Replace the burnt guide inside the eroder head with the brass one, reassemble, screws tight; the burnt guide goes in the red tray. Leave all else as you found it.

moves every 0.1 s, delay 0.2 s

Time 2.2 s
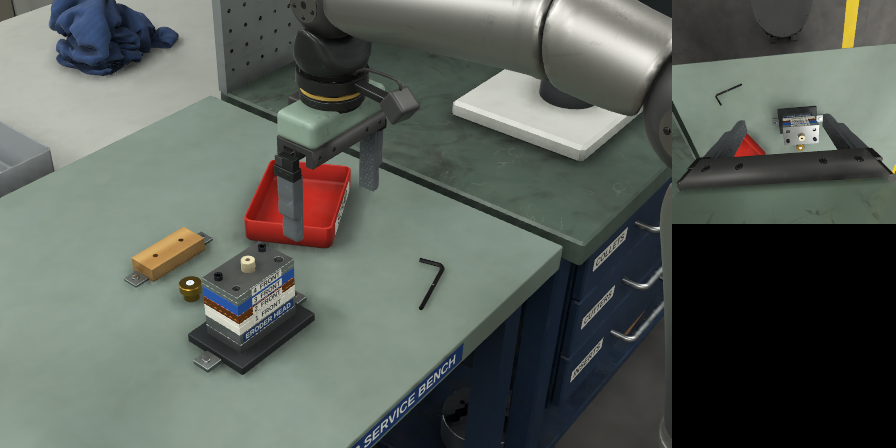C535 R499639447500600500435500424110e563576384

hold
R500498500
R500494500e500494500
R500488500e500487500
R500482500e500482500
R500478500e500480500
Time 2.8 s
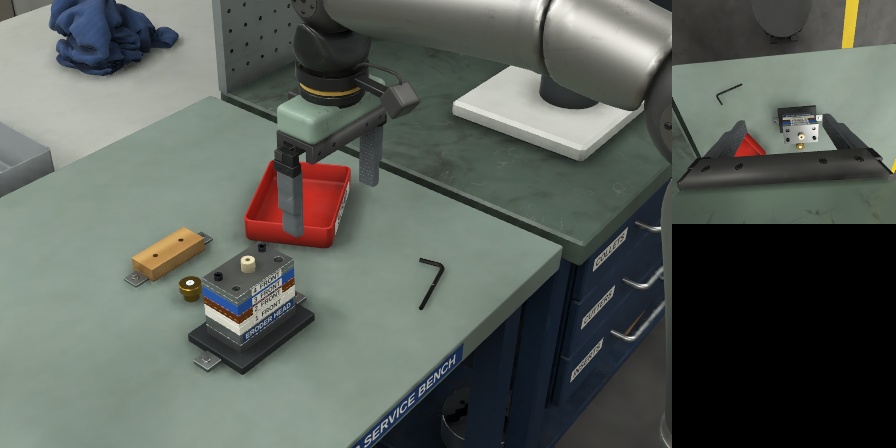C535 R499637447500600500435500424110e563575384

R500475500e500479500
R500477500e500479500
R500478500e500480500
R500481500e500480500
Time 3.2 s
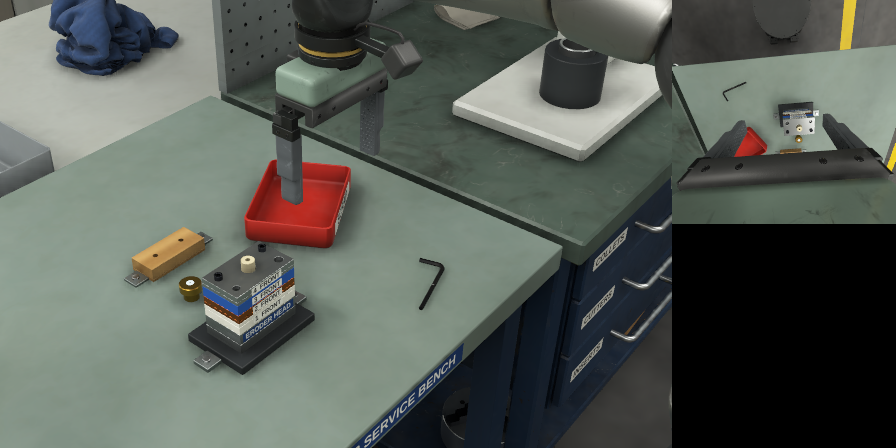C535 R499627447500600500435500424110e563566384

R500481500e500480500
R500480500e500480500
R500480500e500480500
R500480500e500480500
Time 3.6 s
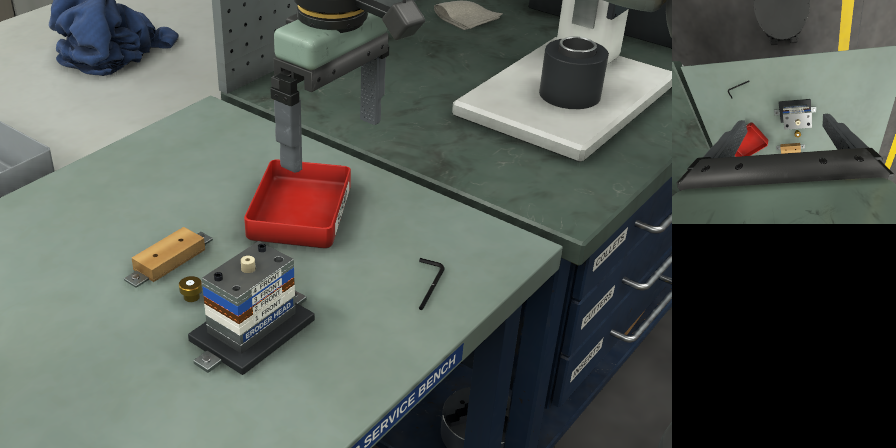C535 R499617447500600500435500424110e563557384

R500481500e500480500
R500481500e500480500
R500481500e500480500
R500481500e500480500
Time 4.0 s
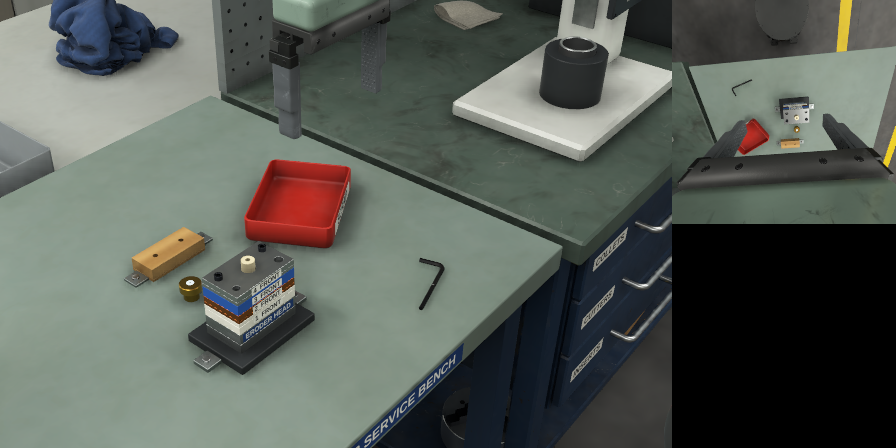C535 R499609447500600500435500424110e563548384

R500480500e500480500
R500482500e500480500
R500487500e500480500
R500493500e500488500
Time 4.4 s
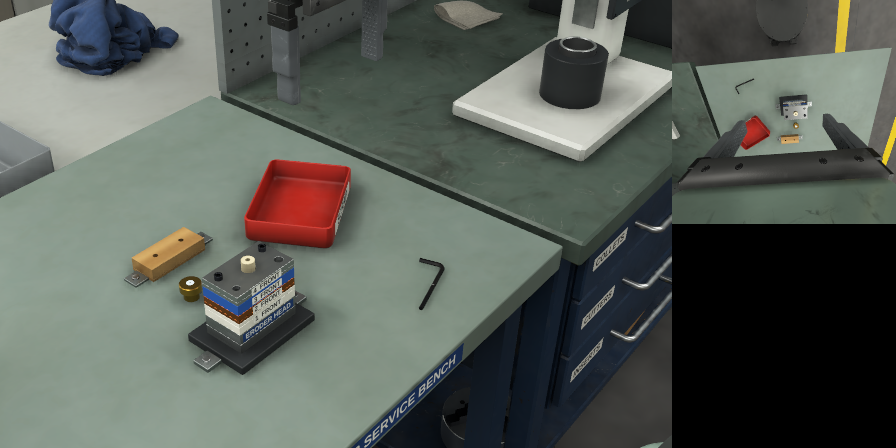C535 R499600447500600500435500424110e563539384

hold
hold
hold
hold
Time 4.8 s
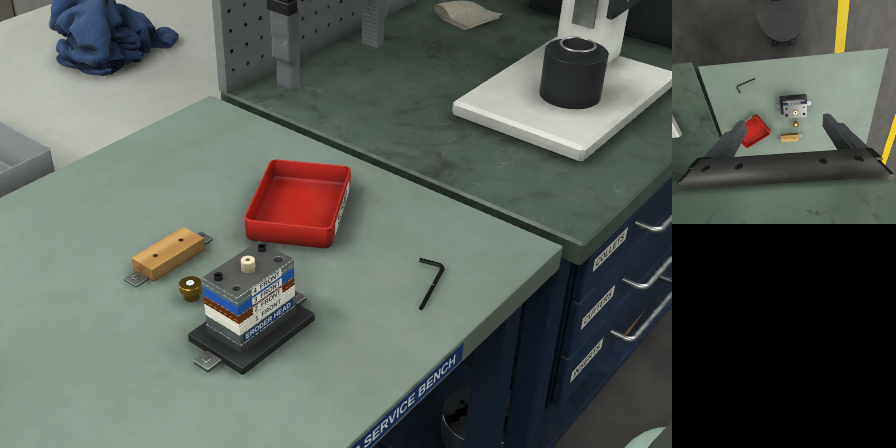C535 R499597447500600500435500424110e563534384

hold
R497506502500511500500
R494513505500524500500
R491520507500535500500
R489524508500544500500
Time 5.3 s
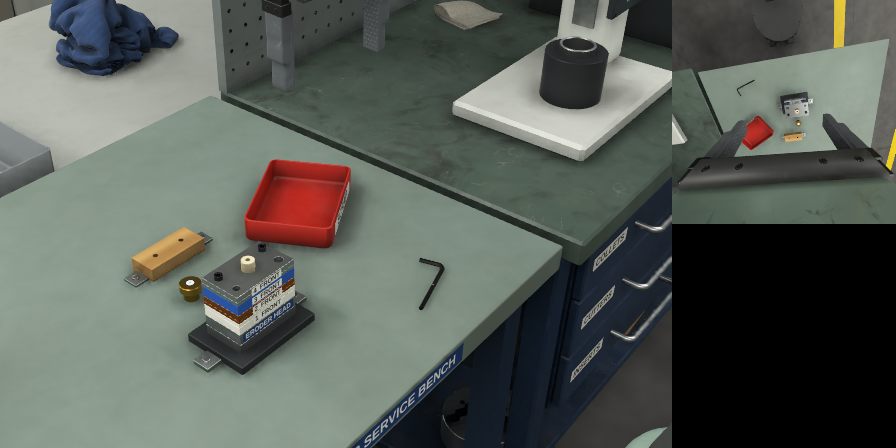C535 R498599448500600500426500432110e563534384

R487527508500548500500
R487527508500549500500
R488527508500550500500
R488527509500550500500
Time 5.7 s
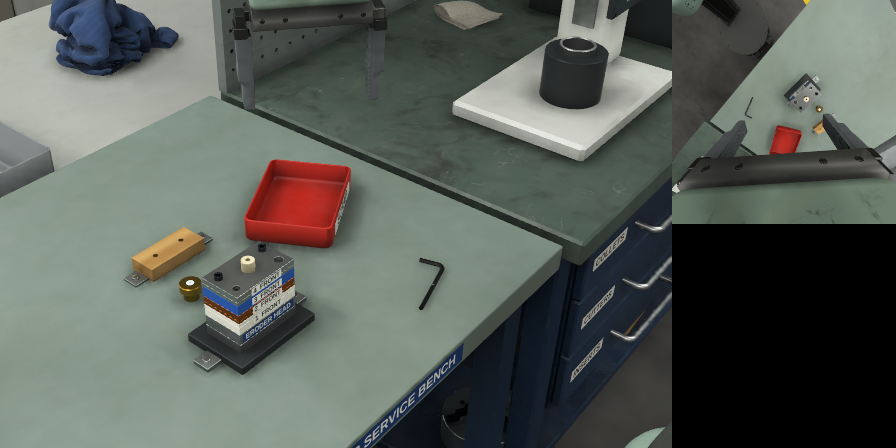C535 R493610452500600500400500493110e557536388

R487528509501549500500
R487528509501549500500
R488527508500550501500
R488527509500550501500
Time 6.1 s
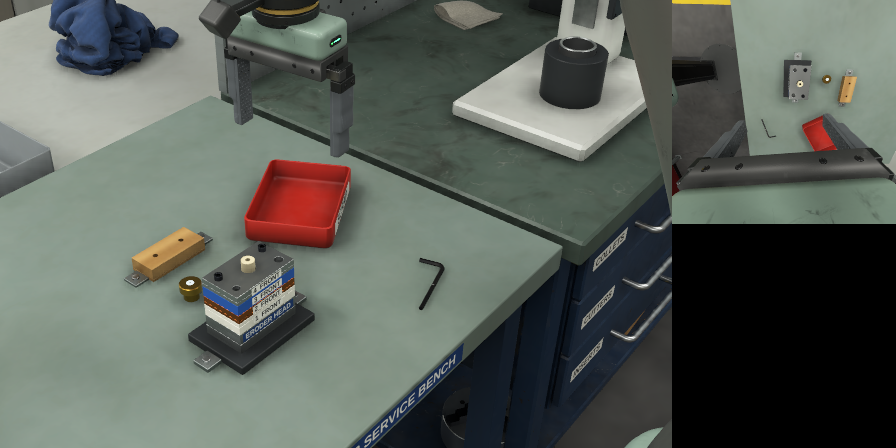C535 R488623455501600500423501564110e548539392

R488526508500549500500
R487526508500547500500
R488525508501545500500
R490523507501542500500
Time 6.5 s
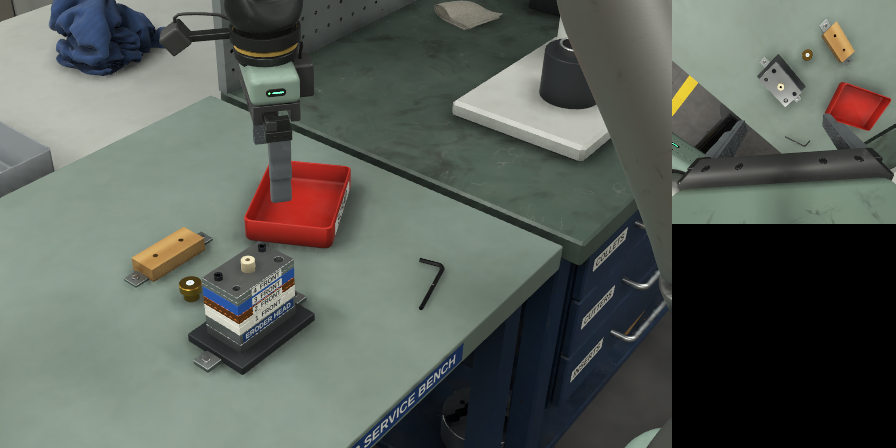C535 R482635459500600499488501599110e539544395

R492519506500533500500
R495513505500522500500
R497507502500511500500
hold
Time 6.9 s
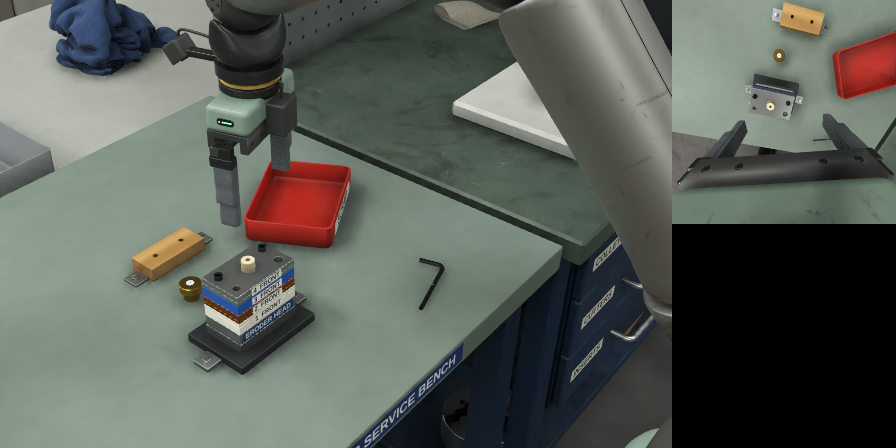C535 R478644462500600499543500590110e529550396

hold
R500499500501500500500
hold
hold
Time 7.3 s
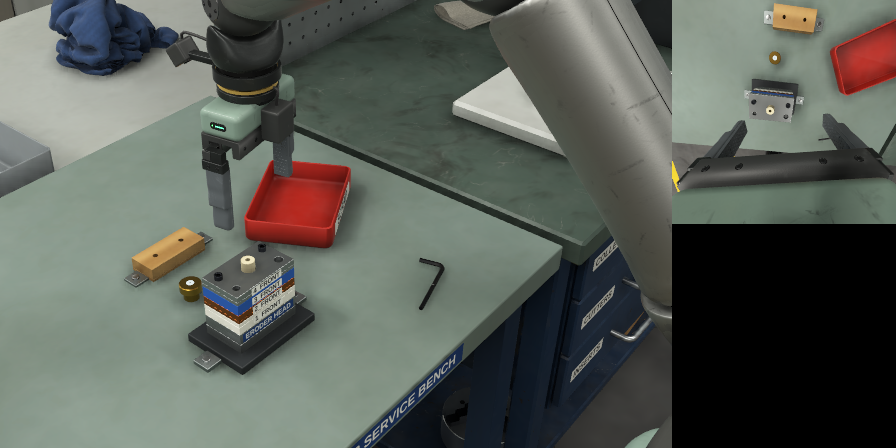C535 R478645463500600500549500587110e528551396

hold
R501508501499500500473
R501515502499500500460
R501518503500500500460
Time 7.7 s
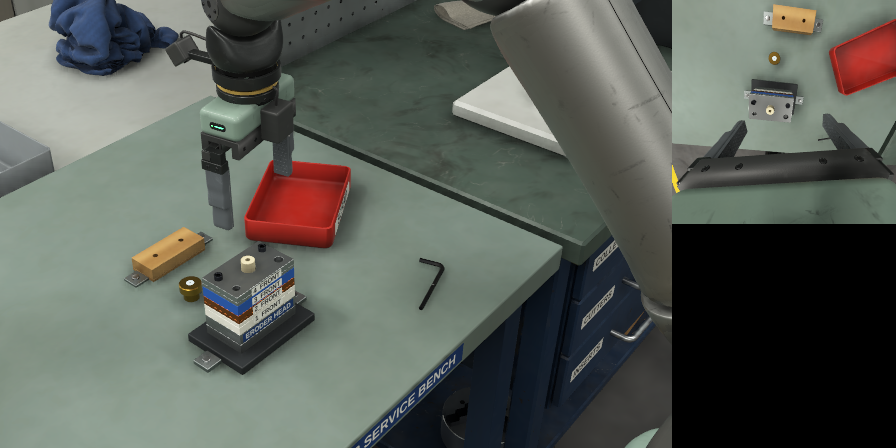C535 R478645463500600500549500587110e528551396

R501517502501500501460
R502517502500500500460
R501518503500500500475
R501519502
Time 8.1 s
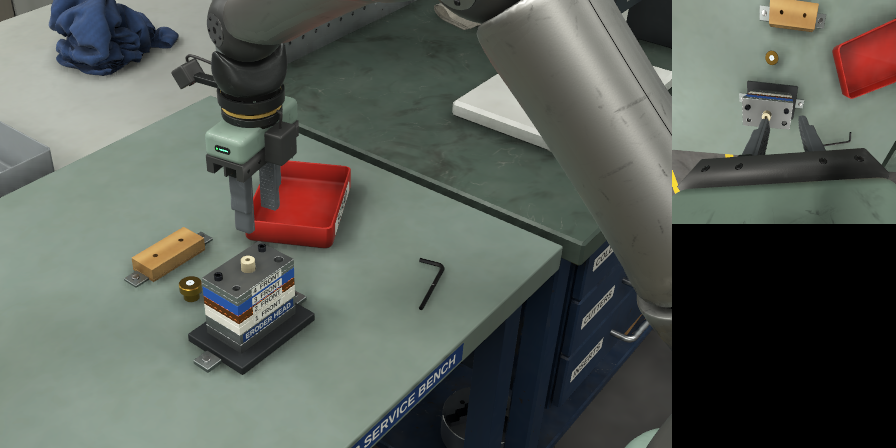C535 R478653463500600500549500587031e526553398

R501519501500501500500
R500516501
R500512501500501500500
R500506500
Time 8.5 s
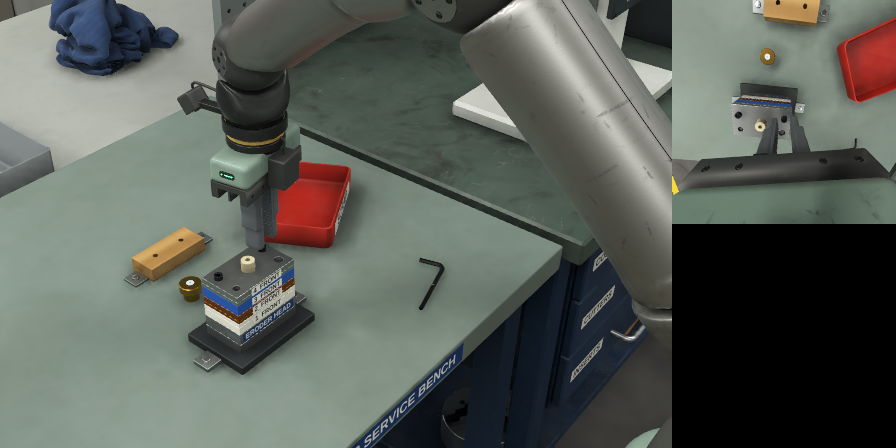C535 R479661464500600500550500587016e523556400

hold
hold
R500500500500500500484
hold
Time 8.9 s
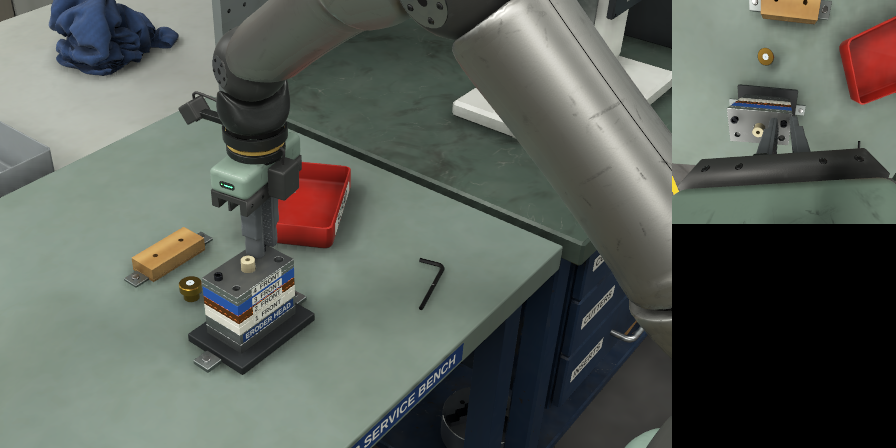C535 R479664464500600500550500586016e522557401

hold
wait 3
R500500500500475500500
R500500500500450500500
R500500500500442501500
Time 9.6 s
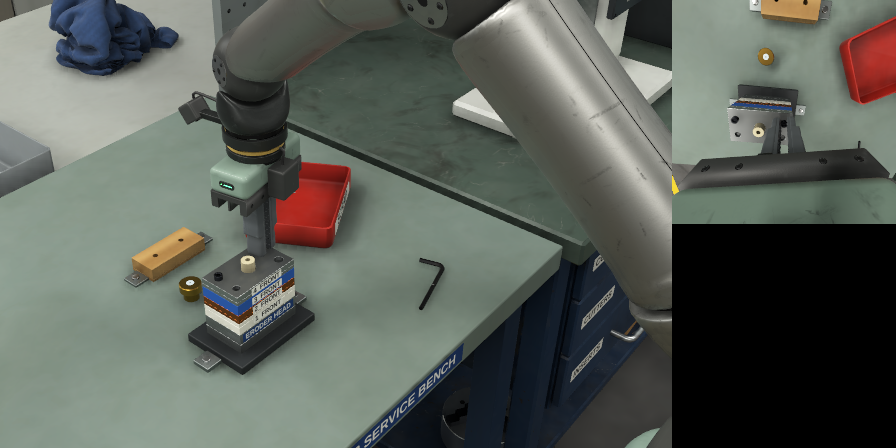C535 R478664464500600500550500586009e522557401

R500500500500442501500
R500500500500442500500
R500500500500442500500
R500500500500442500500
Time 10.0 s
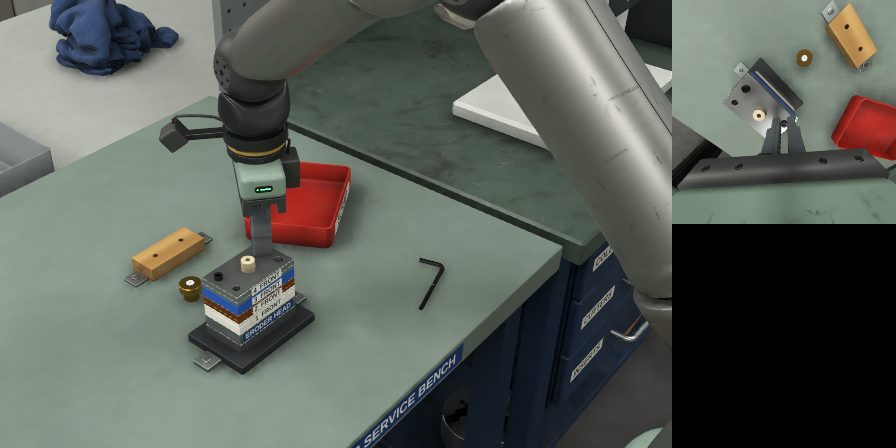C535 R478664464500600500471500596009e527555406

R500500500500442500500
R500500500500442500500
R500500501500442500500
R500500501500441500500
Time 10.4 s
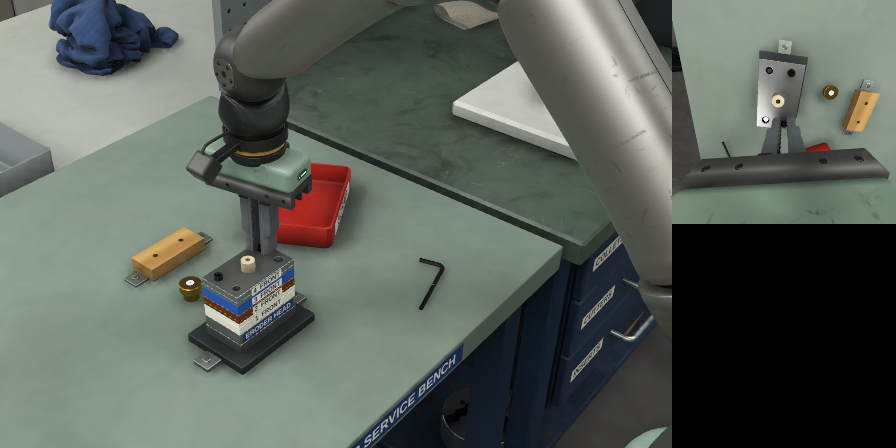C535 R479664464500600500407500537009e532555411

R500500501500441500500
R500500500500442500500
R500500500500442500500
R500500500500442500500e513503516
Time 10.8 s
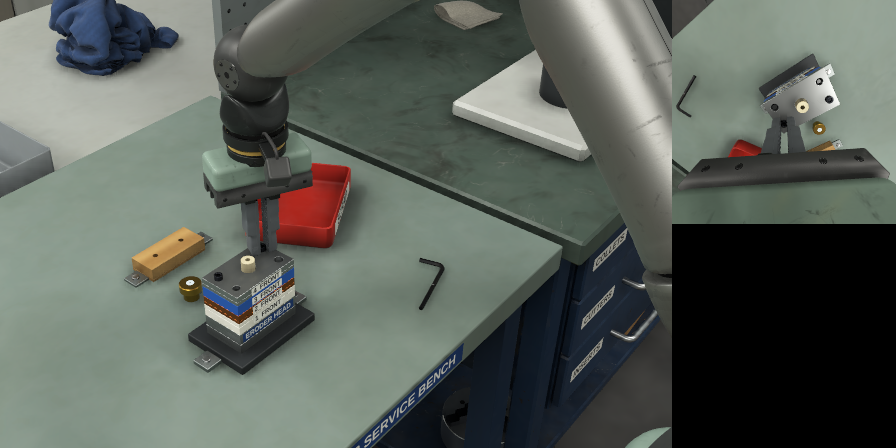C535 R479664464500600500413500450009e537555416

R500500500500442500500
R500500500500442500500
R499500500500441500500
R499500500500441500500
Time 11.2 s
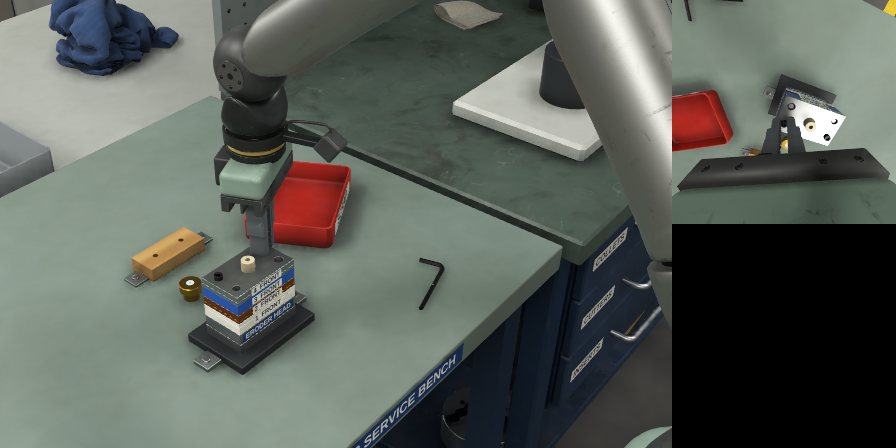C535 R479664464500600500484500401009e542556423

R500500500499442500500
R500500500499442500500
R500500500500442501500
R500500500500442501500
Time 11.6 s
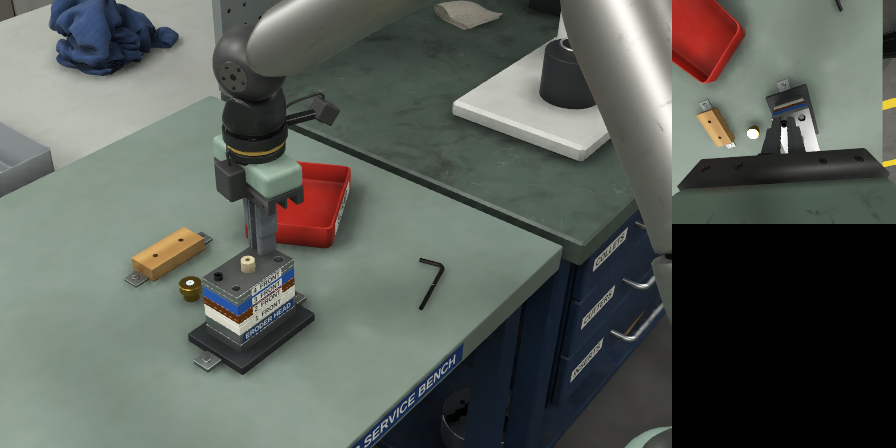C535 R479664464500600500568500426009e547558429

R500500500500442500500
R500500500500441500500e513512517
R500500500500445500500
R500500500500467500500
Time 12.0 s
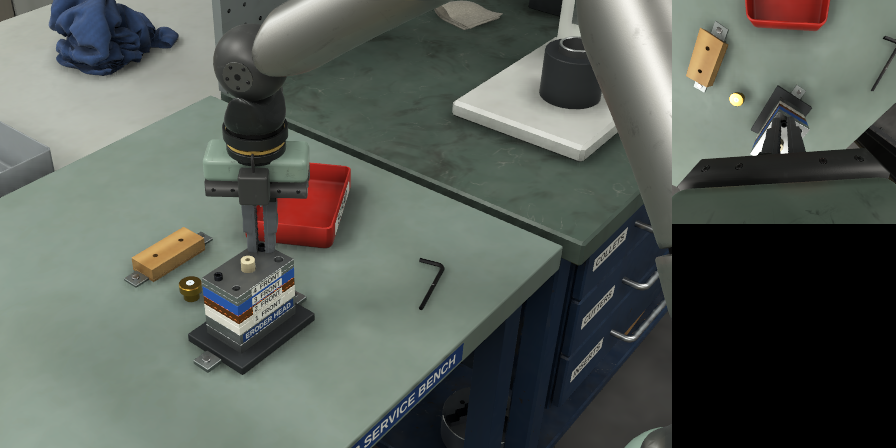C535 R479664464500600500600500506009e552562435

R500500500500493500510
R500500500499523500507
R500500500499547500500
R499500499500557500500
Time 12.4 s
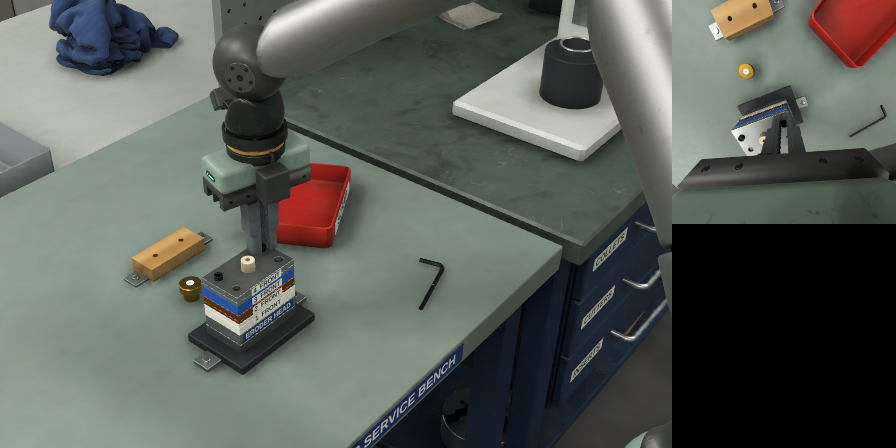C535 R479664464500600500584500554016e555565439

R500500499501559500500
R500500500500559500500
R500500500500558500500
R500500501500558500500
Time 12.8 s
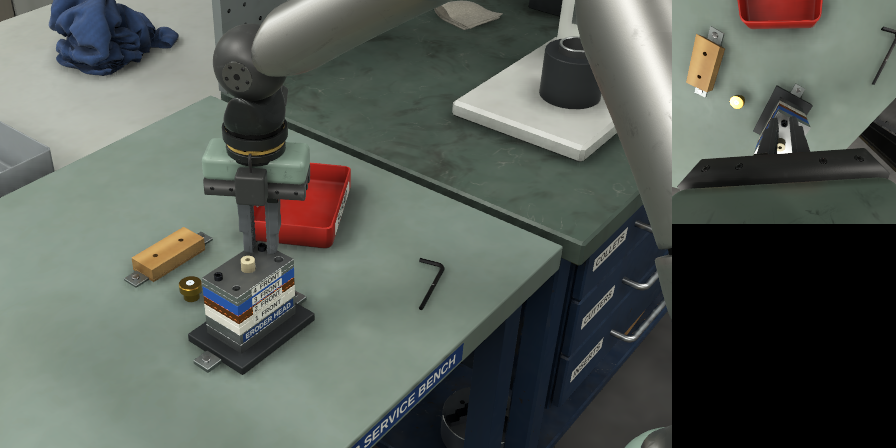C535 R478664464500600500597500477016e551560433

R500499500500558500500e490495488
R500500500500558500500
R500500500500558499500
R500500499499558499500
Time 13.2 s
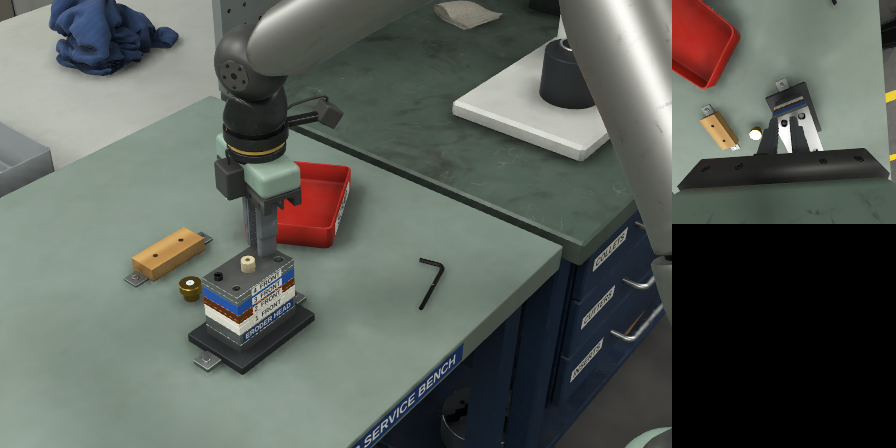C535 R479663464499600500543500410016e546557426

R500500500500558500500
R500500500500559500500
R500500499500559500500
R500500501500558500500
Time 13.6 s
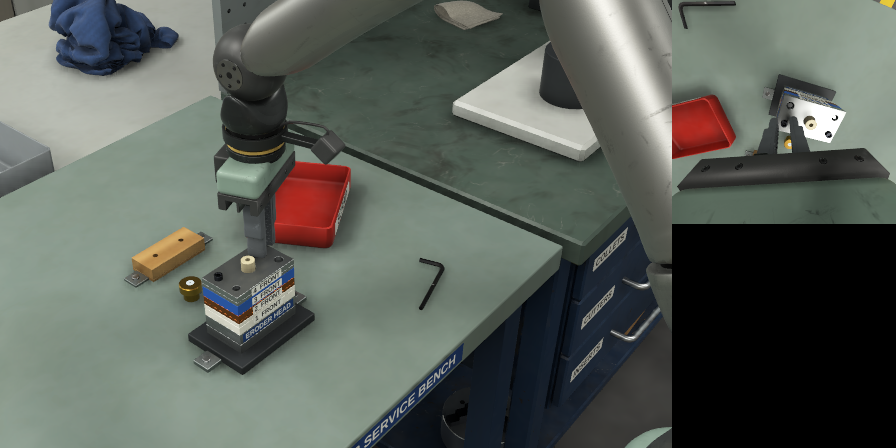C535 R479664465500600500456500410016e540555420

R500500500500558500500
R500500500500558500500
R500500500500558500500
R500500500500558500500
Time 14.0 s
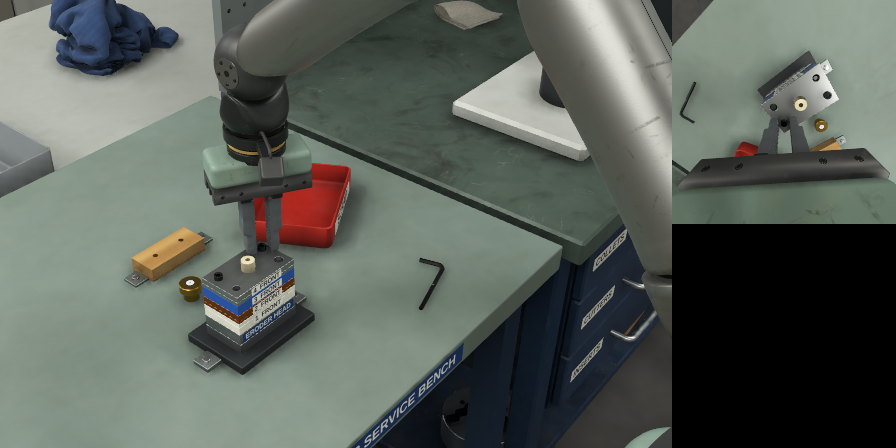C535 R479664464500600500402500478016e535555414

R500500500500558500500e490501490
R500500500500559500500
R501500500500558500500
R500500499500558500500
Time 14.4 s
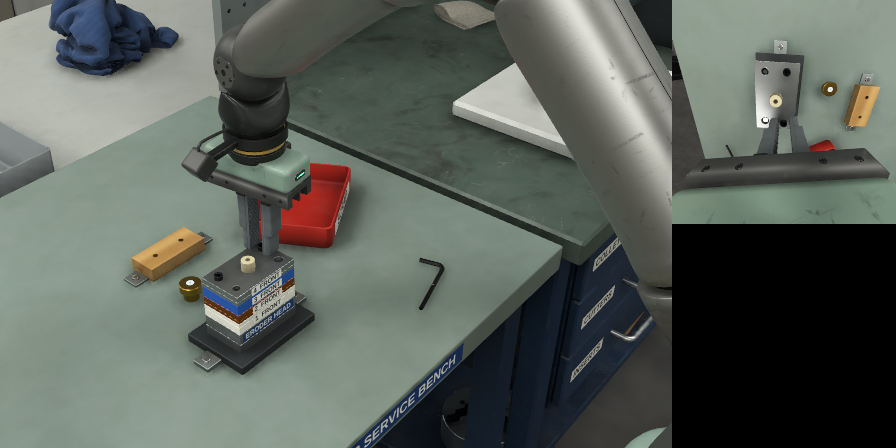C535 R478663464500600500422500562016e530555409

R500500500500558500500
R500501500500558500500
R500500500500555500500
R500500500500534500500
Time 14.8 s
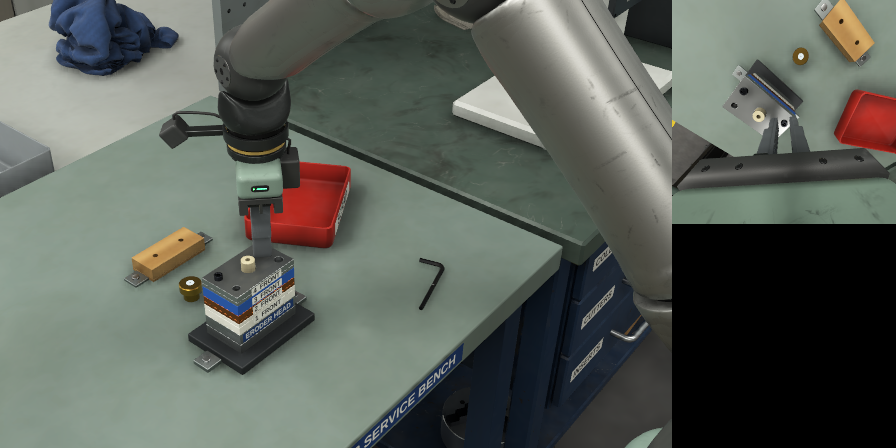C535 R479663464500600500500500600016e525556404

hold
hold
R500500500500500500500
hold
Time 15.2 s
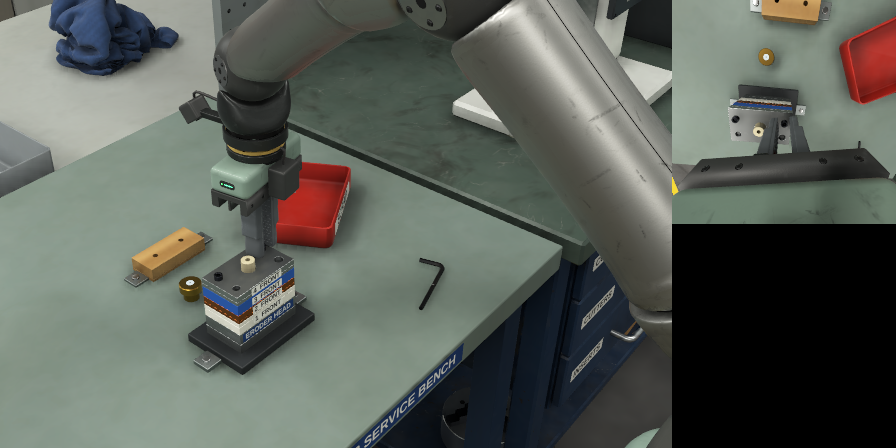C535 R478664464500600500550500586016e521557400

R500500500500496500484
R500500500500475500500
R500500501500453499500
R500499500500443499500
R500499500500442500500
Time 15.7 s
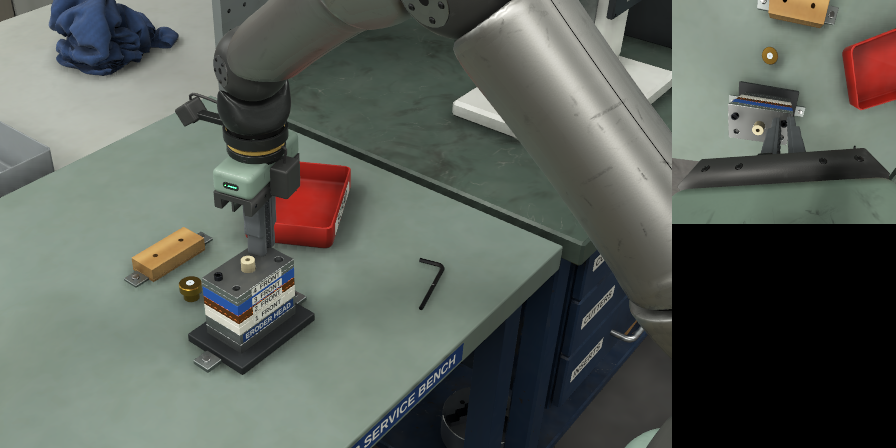C535 R478664464500600500536500593009e522557401

R500499500499442501500
R500499500499442500500e515497516
R500499500500441500500
R500499501500441501500
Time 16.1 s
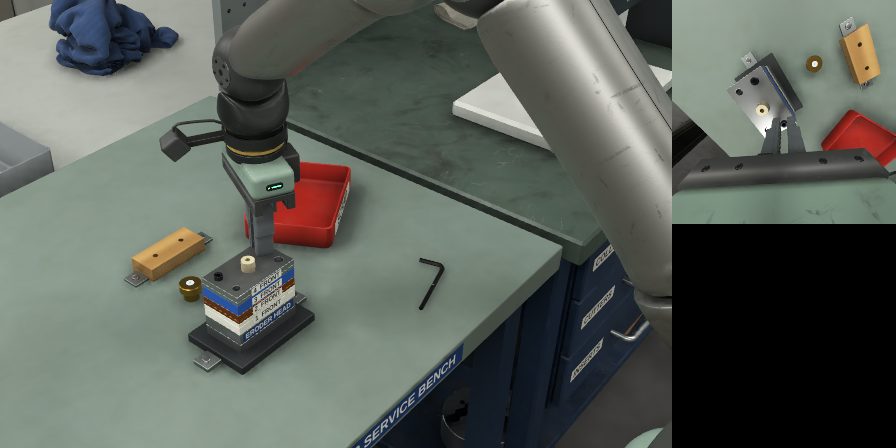C535 R479664464500600500451500587009e527555407

R500499501500442500500
R500499501500442500500
R500499501500442500500
R500499501500442500500
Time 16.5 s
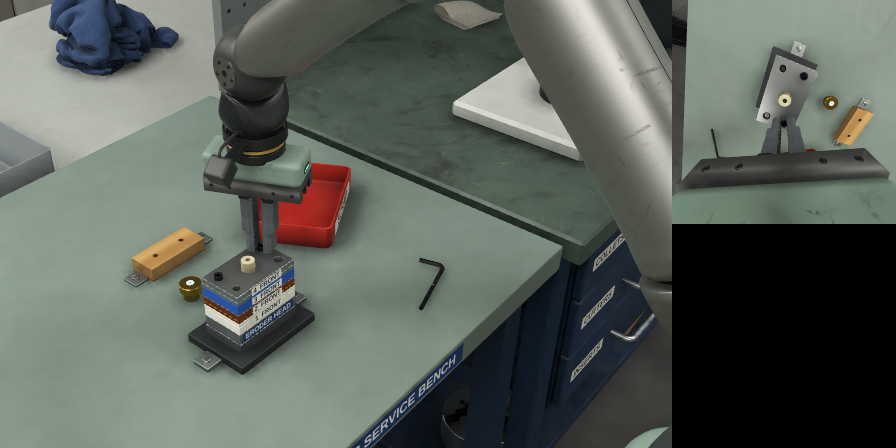C535 R479663464500600500401500515009e533555413

R500499501500442500500
R500499500500442501500
R500499500500442501500
R500499500500441500500
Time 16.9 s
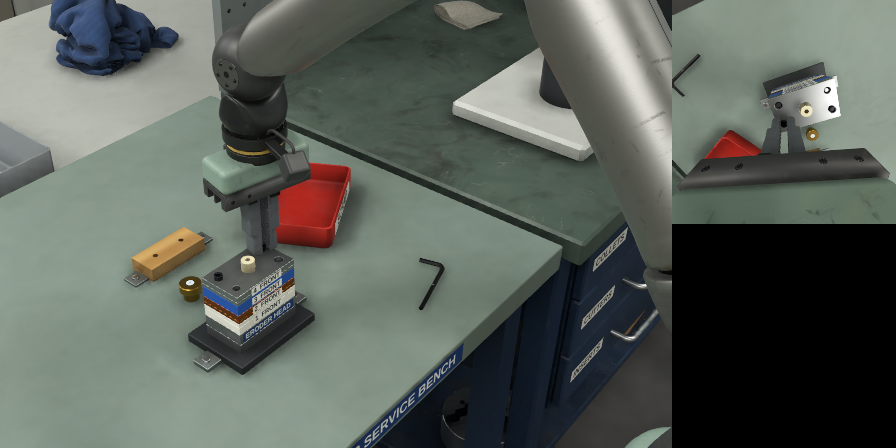C535 R479663464501600500426500432009e538555418

R500499500500442500500
R500499500500442500500
R500499500500442500500e514506517
R500499500500441500500
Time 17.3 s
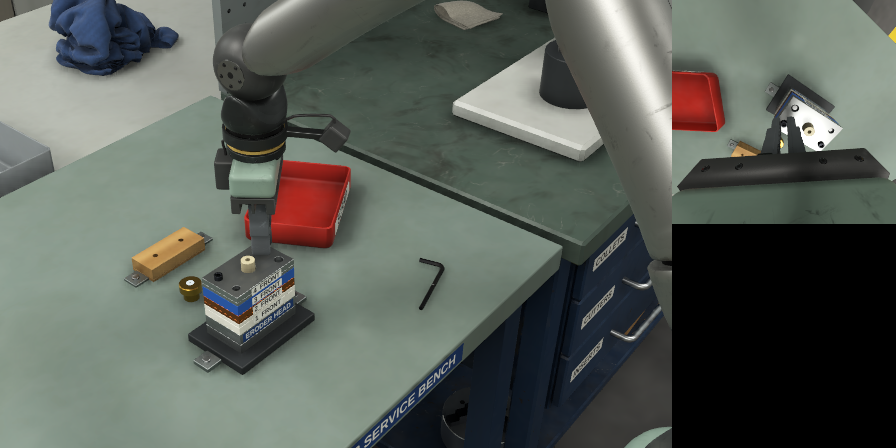C535 R479663464500600500507500400009e543556423

R500499500499441500500
R500499500499442500500
R500499500500442501500
R500499500500442501500
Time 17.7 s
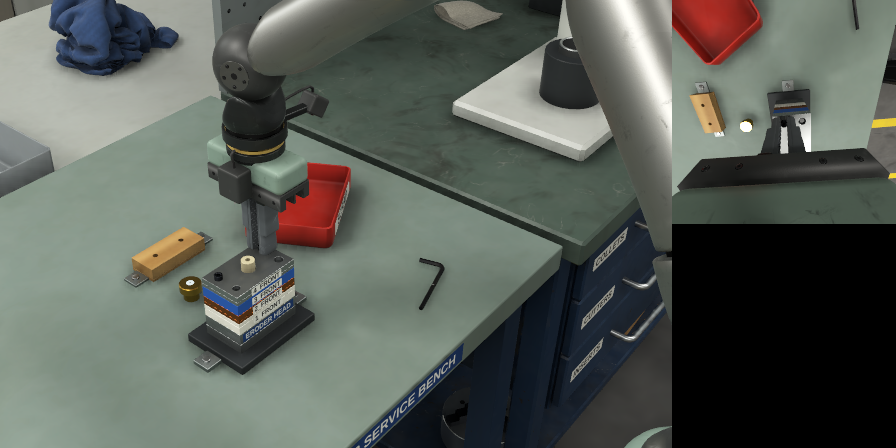C535 R479663464501600500583499443009e549559431

R500499500500442500500
R500499500500446500500
R500499500500466500500
R500499500500493501510
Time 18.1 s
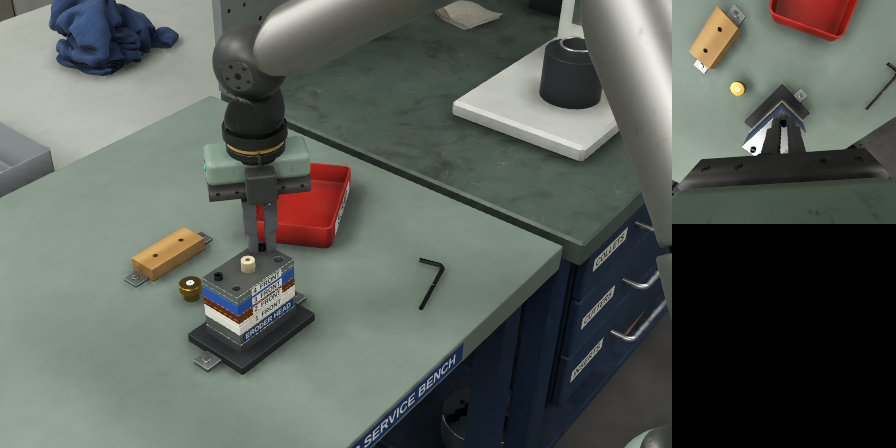C535 R479663464500600500596500529009e554563437

R500500500500524500507
R500500500499547500500
R499500499500557500500
R501500500500559500500
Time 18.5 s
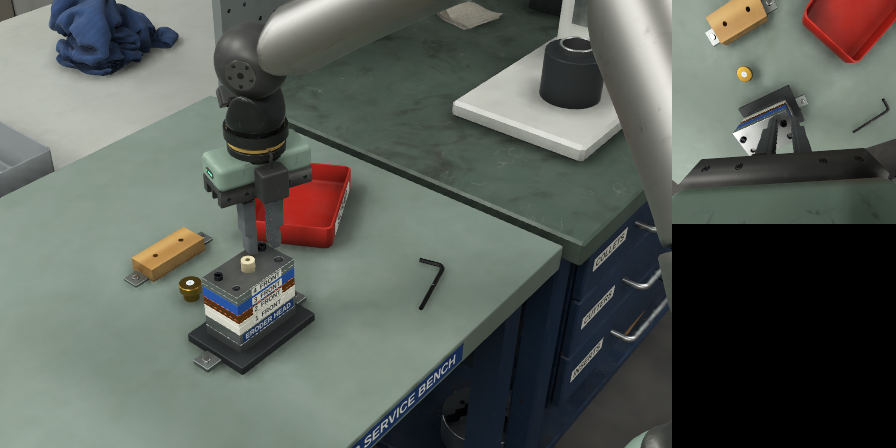C535 R479663465500600500591500541017e555563438

R500500500500558500500e490493487
R500500500500558499500
R500500500500558499500
R499500500500558500500
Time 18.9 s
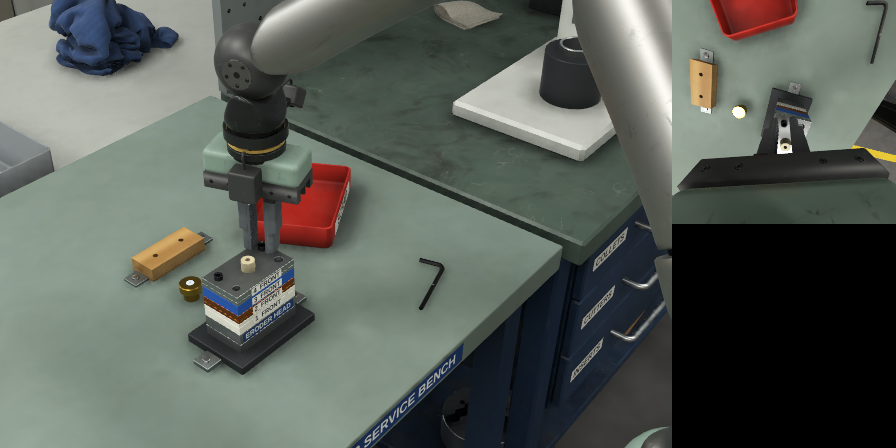C535 R479663464500600500590500456016e550559431

R500500500500558500500
R500500500500558500500
R500500499500559500500
R501500500500558499500
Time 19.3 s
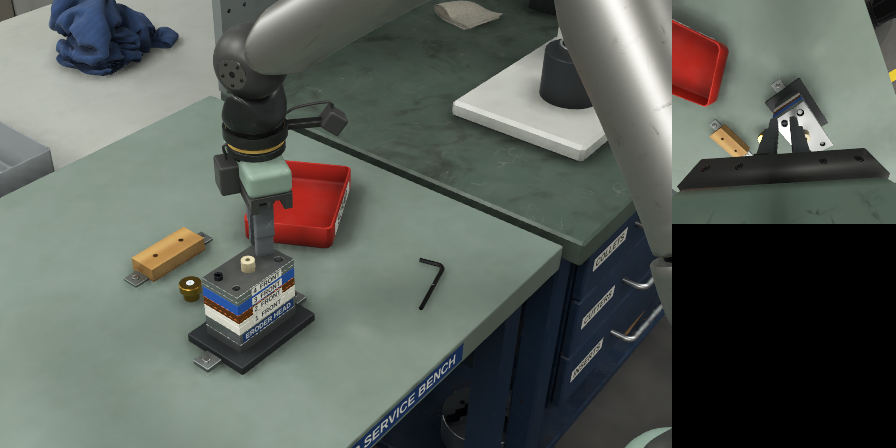C535 R479663465500600500522500402016e544557425

R500500500500558499500
R500500500500558500500
R500500500500558500500
R500500500500558500500e491499490
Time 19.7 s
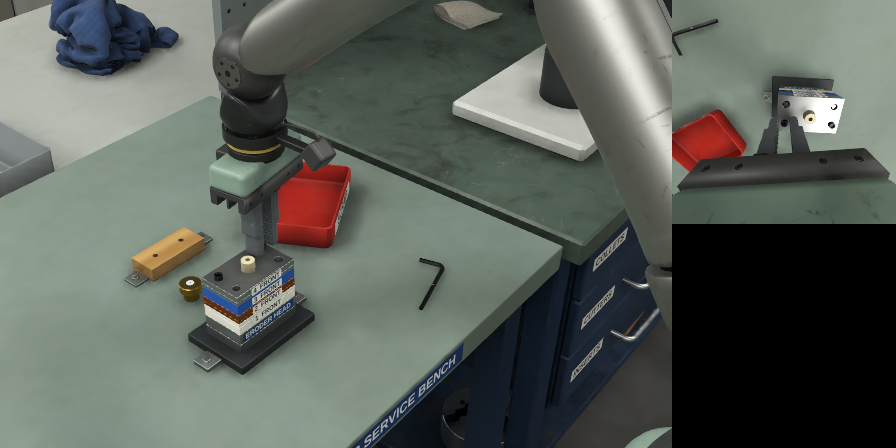C535 R479663464500600500437500422016e539555419

R500500500500558500500
R501500500500558500500
R500500500500559499500
R499500500500559499500
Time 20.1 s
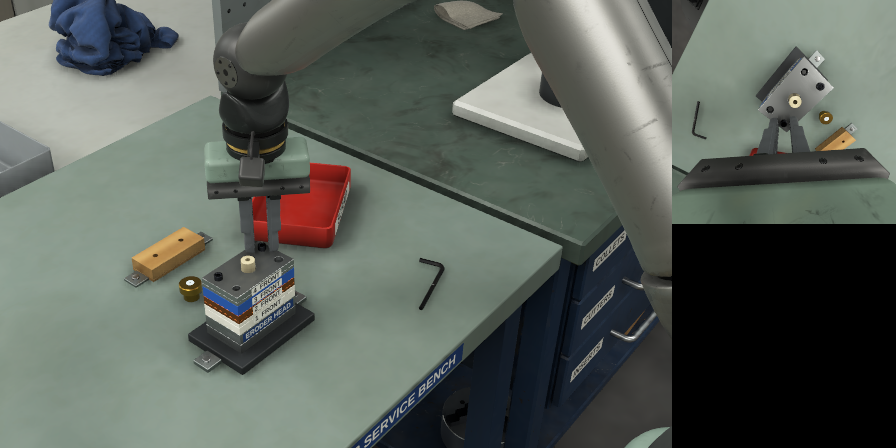C535 R479663464500600500400500500016e534555414

R499500500500558500500
R500500500500558500500
R501500500500558500500
R500500500500558500500
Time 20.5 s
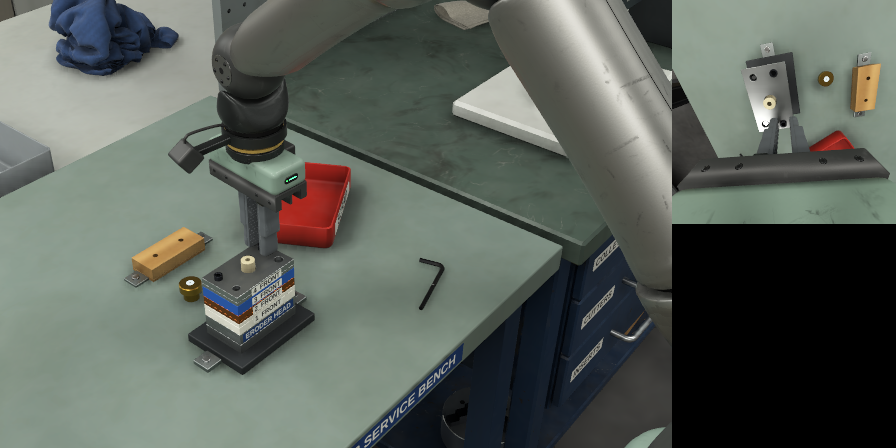C535 R478663464500600499438500578016e529555408

R500500500500558499500
R500500500500554499500
R500500500501534500500
hold
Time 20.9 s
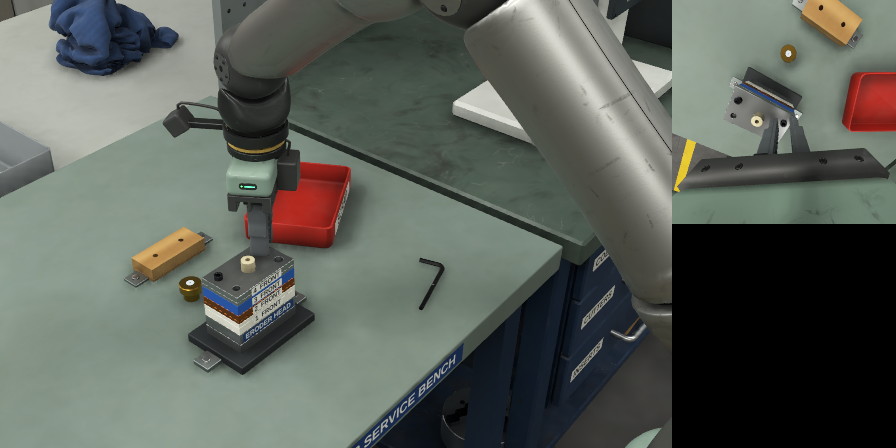C535 R479663464500600499522501597016e523556402

R500500500500501500500
hold
R500500500500496500484
R500500500500475500500
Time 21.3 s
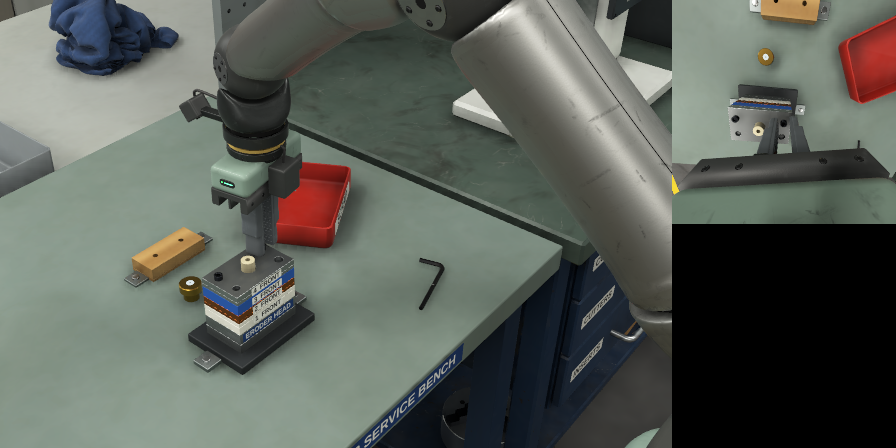C535 R479663464500600500550500586016e521557400

R500500500500453500500e512496513
R500500500500443500500
R500500500500442500500
R500500500500442500500
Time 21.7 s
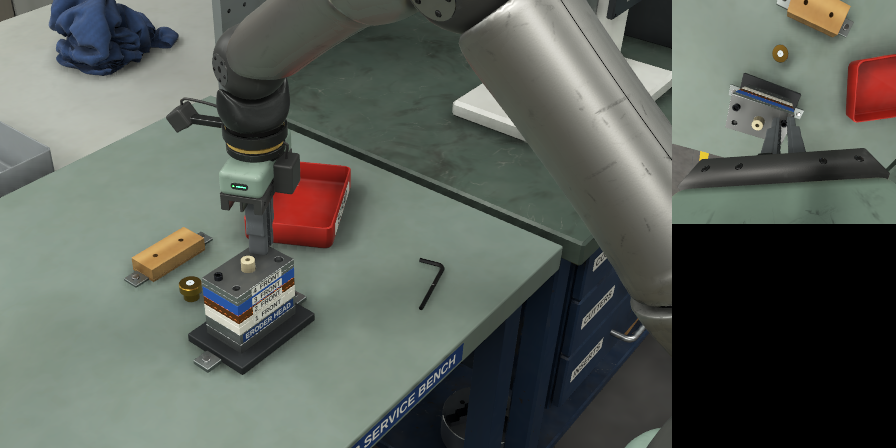C535 R478663464500600500515500599009e524556403

R500500500499441500500
R500500500499441500500
R500500500500442500500
R500500500500442501500
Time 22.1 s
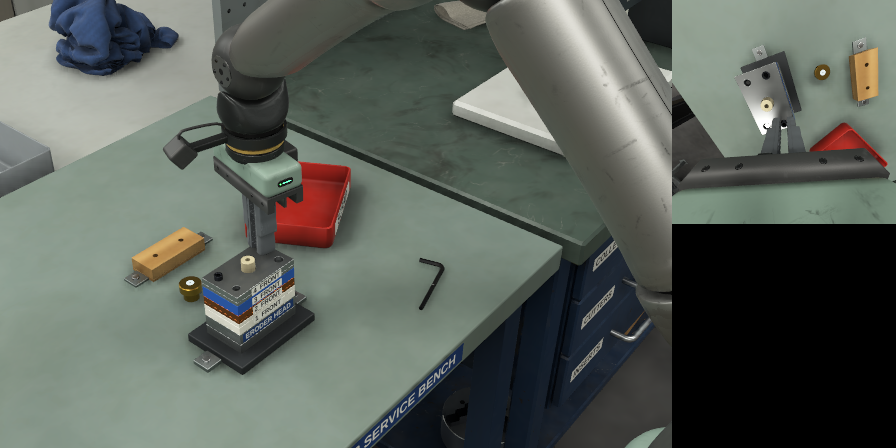C535 R479663464500600500432500573009e529555408

R500500500499442501500
R500500500500442500500
R499500500500442500500
R499500500500441500500
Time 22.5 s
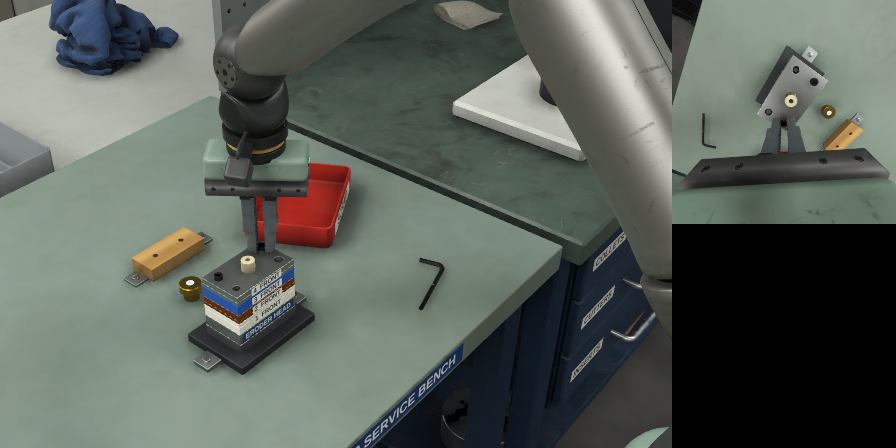C535 R479663464500600500400500493009e534554414

R499500500500441500500e514503516
R499500500500442500500
R499500500499442501500
R499500500499442501500
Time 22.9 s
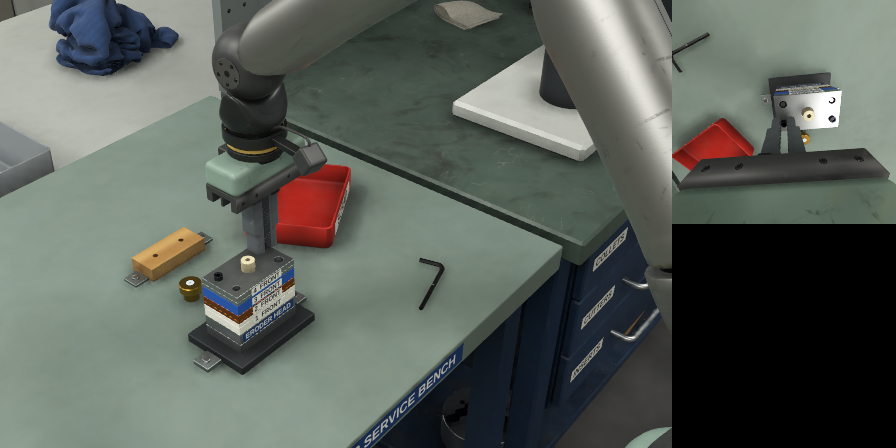C535 R479663464501600500444500417009e540555419

R499500500500442500500
R499500500500442500500
R499500500500441501500
R499500500499441501500
